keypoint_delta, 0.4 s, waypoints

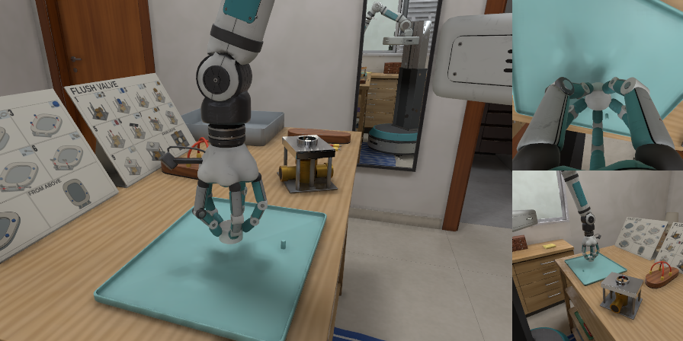R -49 303 549, -1 100 0, 82 0 57, 36, tips 0 -25 147, 25 -8 146, 16 22 146, -16 22 146, -24 -8 146. Base. Camera 372, 0 35 94, 100 1 0

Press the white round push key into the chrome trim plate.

R547462593512500509489499492t500510496i487505494m492488495r507490495l511504495 B500500500
